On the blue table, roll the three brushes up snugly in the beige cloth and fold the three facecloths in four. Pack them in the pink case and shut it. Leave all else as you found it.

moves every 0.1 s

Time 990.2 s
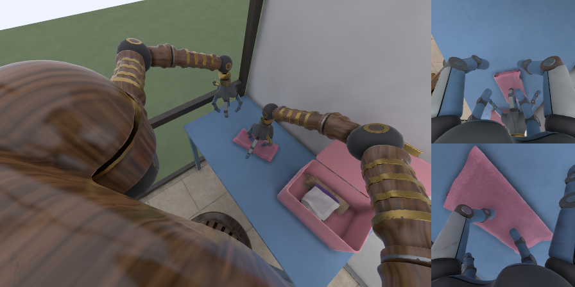C559 R568710384500600500418500558054t500463678i646500658m500536679r360500663e606584302 L519679425511598483513515598090t500555679i555500679m500445679r446500679e429570383 E535558

R499509498
R500506498
R500504498
R500503498
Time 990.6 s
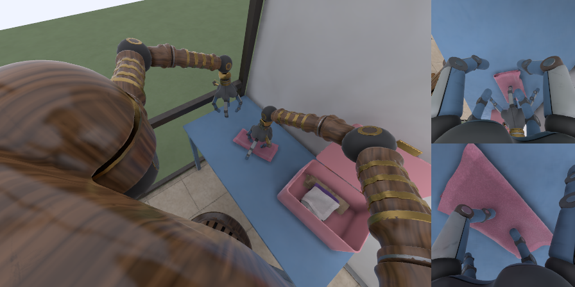C559 R568715384500600500418500557054t500463678i646500658m500536679r360500663e604587302 L519679425511598483513515598090t500555679i555500679m500445679r446500679e429570383 E535558

R500503499
R500503499
R500502498
Rt500500501
Rm499502501
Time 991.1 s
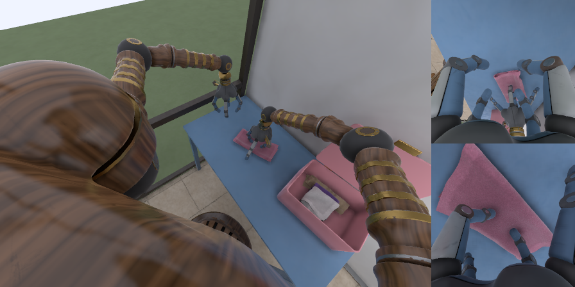C558 R568715384500600500418500558053t500464679i646500658m500536678r360500663e604588302 L519679425511598483513515598090t500555679i555500679m500445679r446500679e429570383 E535558

hold
Rt500502500m499499500
Rt500505500m500496500
Rt500505500
Rt500505500m500496501
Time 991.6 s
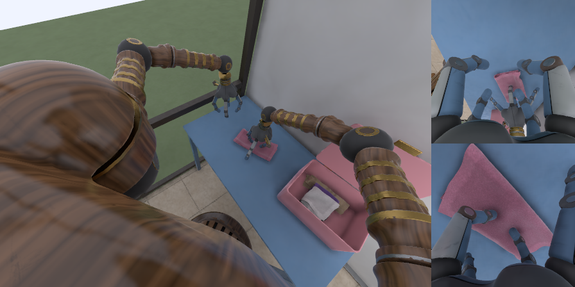C558 R568715384500600500418500558046t500468679i646500658m500533678r360500663e603588302 L519679425511598483513515598090t500555679i555500679m500445679r446500679e429570383 E535558

Rt500505500m500496501
Rt500505500m500496500
Rt500505500m500495500
Rt500505500m500495500
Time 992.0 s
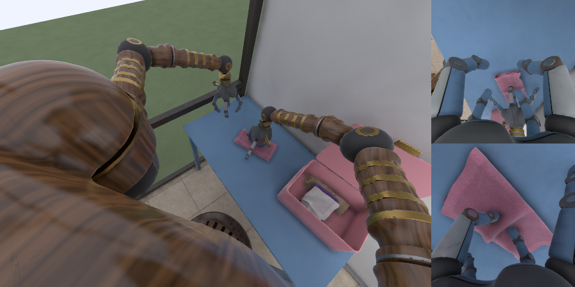C558 R568715385500600500418500558035t500474679i646500658m500529679r360500663e604588302 L519679425511598483513515598090t500555679i555500679m500445679r446500679e429570383 E535558

Rt500505500m500495500
Rt500505500m500495500
Rt500504500m500496500
Rt500504500m500496500
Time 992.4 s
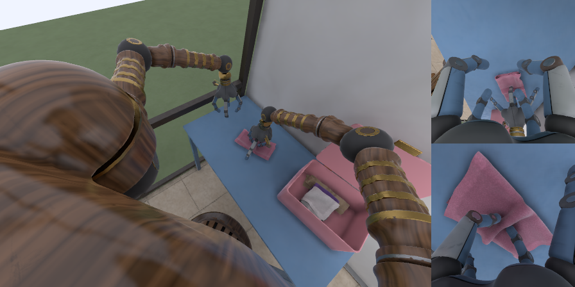C558 R568715385500600500418500558025t500480679i646500658m500524679r360500663e604588302 L519679425511598483513515598090t500555679i555500679m500445679r446500679e429570383 E535558

Rt500504500m500496500
Rt500504500m500496500
Rt500504500m500495500
Rt500505500m499500500
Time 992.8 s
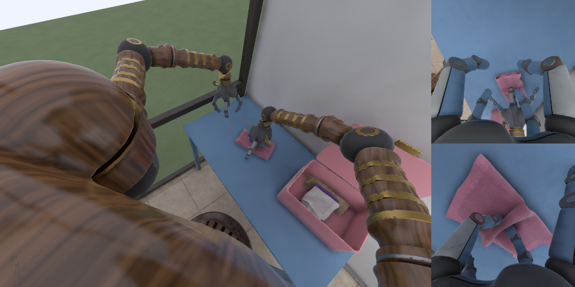C558 R568715385500600500418500557017t500484679i646500658m500521679r360500663e604588302 L519679425511598483513515598090t500555679i555500679m500445679r446500679e429570383 E535558

Rt500503498m500494497r495500495
Rt500508495i495500504m500486493r498500498
Rt500512493i492500506m500479489r502500501
Rt500511494i492500506r505500504
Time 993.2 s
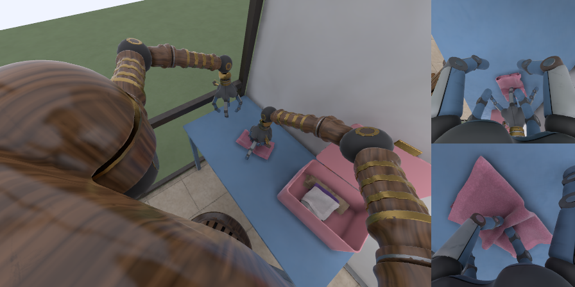C559 R568716384500600500418500558009t500488677i641500661m499516677r363500665e604588302 L519679425511598483513515598090t500555679i555500679m500445679r446500679e429570383 E535558

Ri492500506r505500503
Ri492500506r503500502
Ri492500505r502500501
Ri492500505
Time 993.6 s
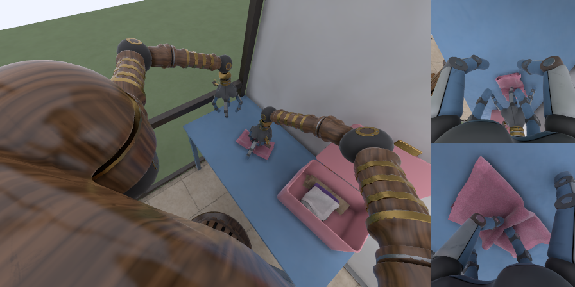C559 R568716384500600500418500557008t500489677i630500669m499516677r374500673e604588302 L519679425511598483513515598090t500555679i555500679m500445679r446500679e429570383 E535558

Ri492500505
Ri492500505
Ri491500504r496500497
Ri493500504
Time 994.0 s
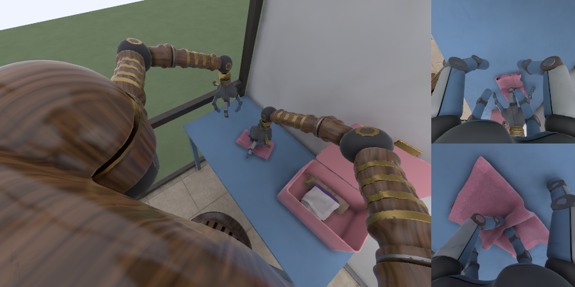C559 R568716384500600500418500557008t500489677i619500675m499516677r376500674e604588302 L519679425511598483513515598090t500555679i555500679m500445679r446500679e429570383 E535558

Ri494500503
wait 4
R500499497
hold
hold
R500497498
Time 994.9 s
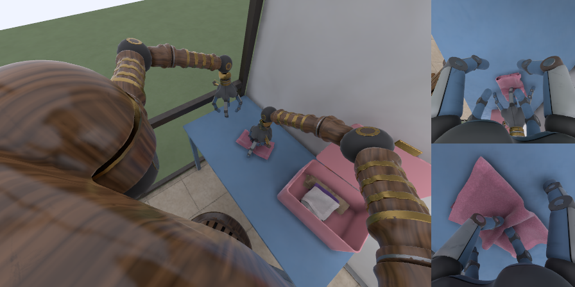C559 R568716384500600500418500557008t500489677i615500677m499516677r377500675e604588302 L519679425511598483513515598090t500555679i555500679m500445679r446500679e429570383 E535558

R500493498
R500491498
R501491498
R501490498
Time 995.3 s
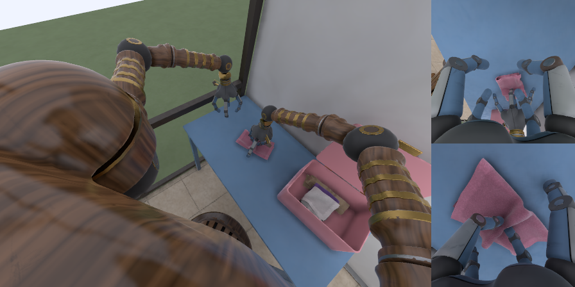C559 R568713384500600500418500558008t500489677i615500677m499516677r377500675e605586302 L519679425511598483513515598090t500555679i555500679m500445679r446500679e429570383 E535558

R500490498
R499488499
R499486499
R500485499
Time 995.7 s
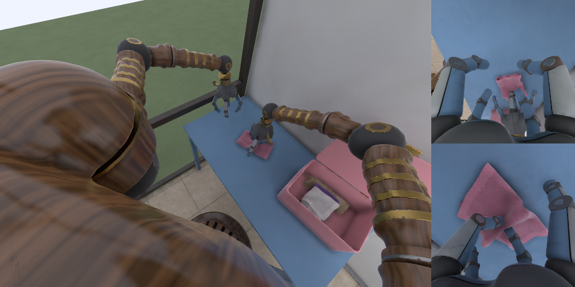C559 R568709384500600500418500557008t500489677i615500677m499516677r377500675e606583302 L519679425511598483513515598090t500555679i555500679m500445679r446500679e429570383 E535558

R500486498
R501486498
R500485498
R500485499
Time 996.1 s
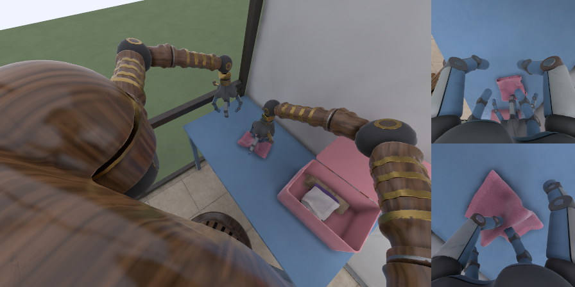C559 R568704384500600500418500558008t500489677i615500677m499516677r377500675e609579302 L519679425511598483513515598090t500555679i555500679m500445679r446500679e429570383 E535558

R500486499
R500491498
hold
hold
hold
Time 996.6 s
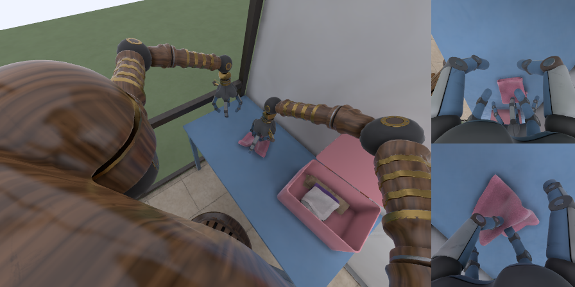C559 R568700384500600500418500558008t500488677i615500677m499516677r377500675e610577302 L519679425511598483513515598090t500555679i555500679m500445679r446500679e429570383 E535558

hold
hold
R500490499
R500483499
R500480498
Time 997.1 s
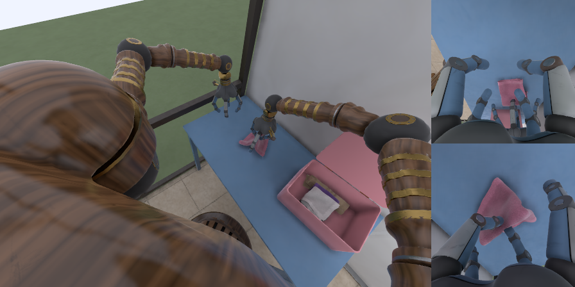C559 R568696384500600500418500557008t500488677i615500677m499516677r377500675e610575302 L519679425511598483513515598090t500555679i555500679m500445679r446500679e429570383 E535558

R500481497
R501480498
R500480499
R500481497500498500500
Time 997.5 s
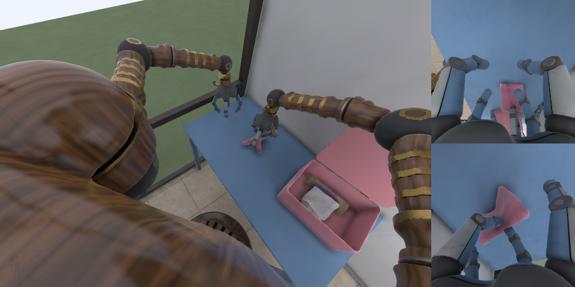C559 R568688384500600500418500557008t500488677i615500677m499516677r377500675e613569301 L519679425511598483513515598090t500555679i555500679m500445679r446500679e429570383 E535558

R500481496500497500500
R501481494500495500500
R501482491500493500500
R501482491500493500500
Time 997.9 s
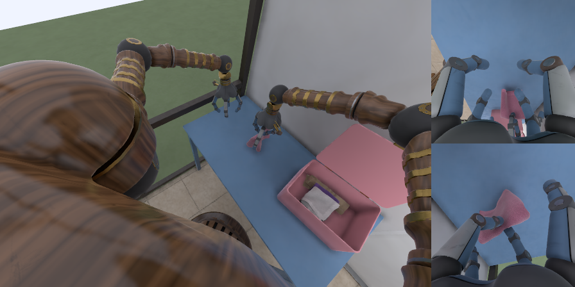C559 R568681382500600500414500551008t500488677i615500677m498516677r377500675e616564299 L519679425511598483513515598090t500555679i555500679m500445679r446500679e429570383 E535558

R501484491500492500500
R502488490500491500500
R503493489500490500500
R503496489500489500500
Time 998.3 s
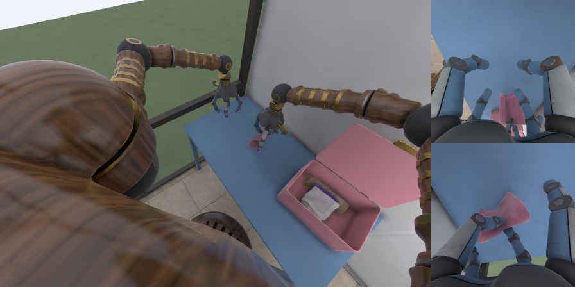C559 R569677378500600501407500537008t500488677i615500677m498515677r377500675e619560297 L519679425511598483513515598090t500555679i555500679m500445679r446500679e429570383 E535558

R503496489499489500500
R503495489499489500500
R502495490500489501500
R502495489500489501500
